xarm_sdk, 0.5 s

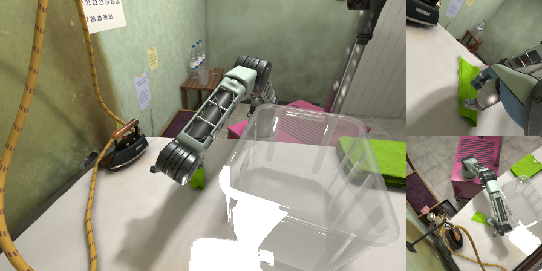R 864 187 842, -11 -13 -99, -63 -76 17, 33, tips 13 17 105, 17 62 105, 4 62 105, -11 63 102, -23 64 92. Camera 1065 638 1327, -41 -72 -57, -86 52 -3
arm.set_servo_cartesian([864.2, 186.7, 842.5, 170.2, 0.0, -39.8])
arm.set_gripper_position(343)
arm.move_thumb(12.8, 16.8, 104.9)
arm.move_index(17.3, 62.1, 105.4)
arm.move_middle(3.6, 61.9, 105.4)
arm.move_ring(-10.9, 62.7, 102.4)
arm.move_little(-23.0, 64.1, 91.6)

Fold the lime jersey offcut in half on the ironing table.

arm.set_servo_cartesian([857.6, 152.9, 845.3, 173.5, -0.2, -38.8])
arm.set_gripper_position(446)
arm.move_thumb(12.7, 11.8, 104.9)
arm.move_index(17.2, 67.1, 105.4)
arm.move_middle(3.6, 66.9, 105.4)
arm.move_ring(-10.9, 67.7, 102.4)
arm.move_little(-23.0, 69.1, 91.6)
